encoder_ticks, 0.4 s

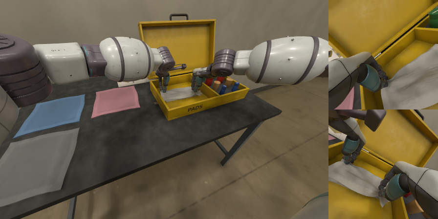R joints -17 105 46 118 50 -55 70, 741 -433 69, 16 -4 -99, 96 -20 16, 0, tips 23 47 154, 31 65 155, 5 59 153. L joints 134 1 -104 75 65 -64 74, 846 -267 41, 0 -1 -100, -98 18 0, 0, tips 22 -47 154, 31 -66 156, 6 -66 151. Torso joints 279. Base. Head -22 42. Camera 255 -31 434, 69 -28 -67, -37 -93 0
1853,3239,2573,3394,2617,1426,2840,0,23,47,154,31,65,155,5,59,153,3572,2055,868,2907,2787,1316,2893,0,22,-47,154,31,-66,156,6,-66,151,279,0,0,2048,1798,2527

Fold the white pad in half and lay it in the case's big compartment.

1857,3240,2574,3391,2625,1425,2834,0,26,84,137,29,40,143,6,52,148,3571,2055,867,2907,2786,1317,2893,0,26,-83,137,28,-38,143,7,-63,150,279,0,0,2048,1799,2527
